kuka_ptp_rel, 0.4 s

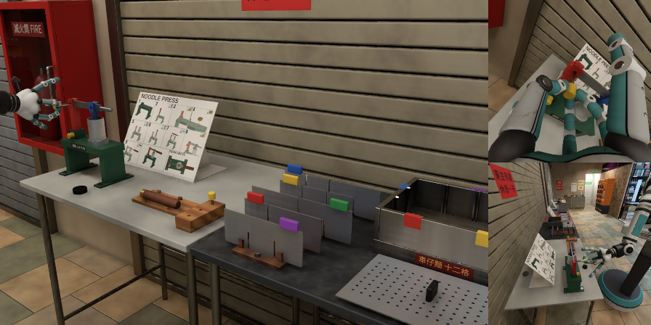R joints -93 51 97 -130 53 -98, 181 745 268, 58 78 -24, 73 -63 -27, 16, tips 0 -15 146, 89 -29 145, 10 13 146, -10 14 146, -94 -30 144. Torso joints 815. Base. Camera 815 -1001 615, 2 95 -31, 100 -3 -2

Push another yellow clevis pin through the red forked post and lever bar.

PTP_REL {A1 0.66, A2 0.60, A3 -1.43, A4 -0.24, A5 -0.80, A6 -0.52}
GRIP(1.2)
